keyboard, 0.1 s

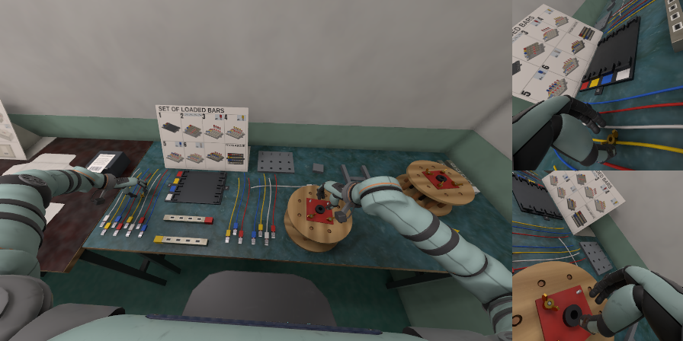R 222 487 280, 0 100 0, -29 0 96, 26, tips 13 20 104, 20 59 105, 6 58 105. L -508 631 406, 0 100 0, -70 0 -71, 26, tips 13 -20 105, 20 -58 105, 6 -58 105. Base. Head 3 49. Camera 660, 0 76 65, 100 0 0

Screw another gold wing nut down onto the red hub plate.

L> f4
